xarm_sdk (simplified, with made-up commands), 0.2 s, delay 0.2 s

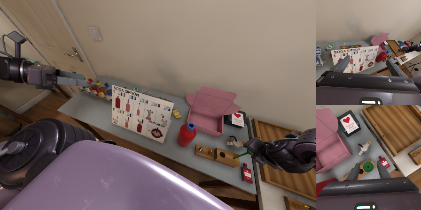R 445 -274 221, 43 -16 -89, -34 -94 0, 52. L 252 442 475, 71 -47 -53, -33 -88 33, 110. Base. Camera 118 38 726, 54 31 -79, 49 -87 0
right.set_servo_cartesian([445.5, -273.6, 221.3, 179.9, -27.0, -19.7])
right.set_gripper_position(399)
left.set_servo_cartesian([252.1, 441.8, 475.1, 148.0, -51.4, 5.3])
left.set_gripper_position(850)
base.move(0.0, 0.0, 0.0)

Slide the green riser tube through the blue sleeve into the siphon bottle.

right.set_servo_cartesian([445.8, -273.6, 220.9, 179.8, -27.0, -19.7])
right.set_gripper_position(290)
left.set_servo_cartesian([252.1, 441.7, 475.1, 148.1, -51.5, 5.3])
base.move(0.0, 0.1, 0.0)
